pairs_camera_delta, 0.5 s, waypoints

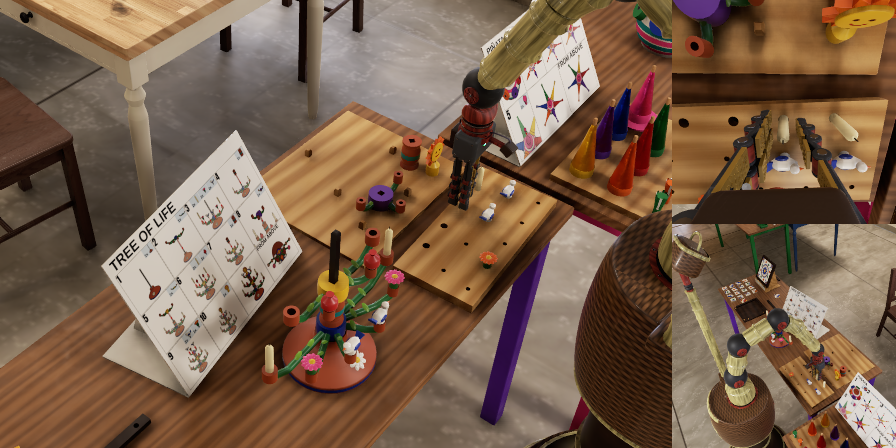R 276 -66 2010, -4 72 69, 56 -55 62, 31. Base. Camera 1387, 4 -72 -69

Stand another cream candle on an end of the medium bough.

position x=+0 y=+0 z=+0 rotation rx=+0.0 ry=-0.1 rz=+0.1 grip=-24 | base forward=+0 left=+0 turn_left=+0.0
